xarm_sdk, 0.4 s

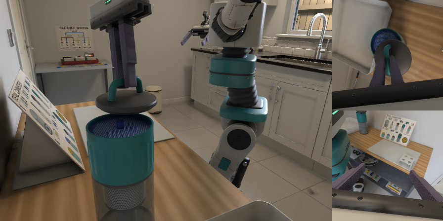R 314 -261 336, 19 85 -48, 97 -24 -4, 128. L 169 740 325, -22 26 -94, 93 -23 -28, 13. Camera -69 1130 429, 34 -87 -34, -93 -37 1
right.set_servo_cartesian([313.7, -261.1, 335.8, -174.8, -61.0, 71.5])
right.set_gripper_position(850)
left.set_servo_cartesian([169.2, 740.5, 324.7, -163.2, -10.9, 72.6])
left.set_gripper_position(85)

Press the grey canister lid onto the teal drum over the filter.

right.set_servo_cartesian([313.7, -261.4, 335.8, -174.8, -61.0, 71.5])
left.set_servo_cartesian([165.4, 747.4, 324.9, -162.8, -11.3, 73.4])
left.set_gripper_position(0)
